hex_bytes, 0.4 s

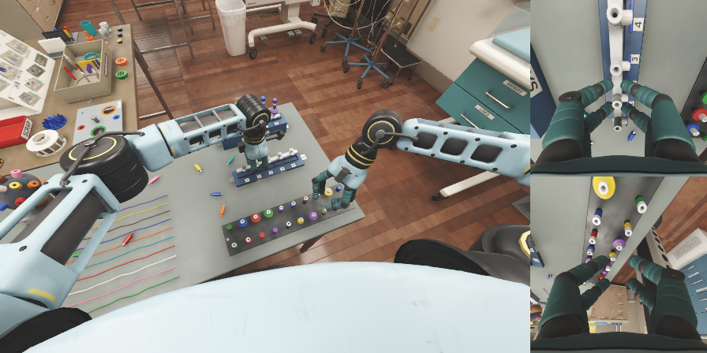R 165 493 212, -32 90 -30, 68 0 -73, 26, tips 19 -21 131, 19 21 131, -19 21 131, -19 -21 131. L -31 553 363, -1 100 0, 35 0 -94, 7, tips 18 10 130, 19 -14 131, -19 -13 130, -19 11 130. Base. Head -10 60. Camera 609, 0 87 49, 100 0 0

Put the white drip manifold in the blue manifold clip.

800800800800800800C328008008008008008008008008008008008007FF7FD813800800800FFF80884C83380079C85880079A84C800870858800800800800800
